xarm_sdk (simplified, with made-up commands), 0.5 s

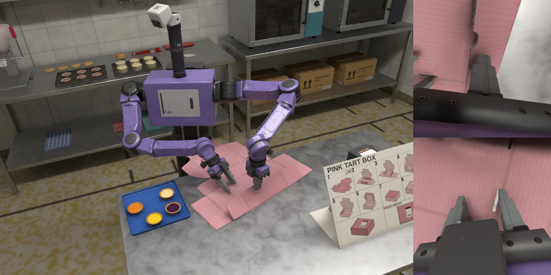R 409 252 861, 25 53 -81, 91 -42 0, 50. L 455 373 900, 1 2 -100, 74 67 2, 0. Base. Camera 1534 337 1838, -83 -13 -54, -11 99 -7
right.set_servo_cartesian([409.3, 251.7, 860.6, 179.8, -36.0, 65.0])
right.set_gripper_position(452)
left.set_servo_cartesian([455.3, 372.9, 899.6, 178.9, -0.4, 132.1])
left.set_gripper_position(0)
base.move(0.0, 0.0, 0.0)

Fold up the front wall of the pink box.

right.set_servo_cartesian([411.9, 252.6, 846.5, 179.8, -35.1, 64.3])
left.set_servo_cartesian([450.1, 367.9, 888.7, 180.0, -0.3, 132.1])
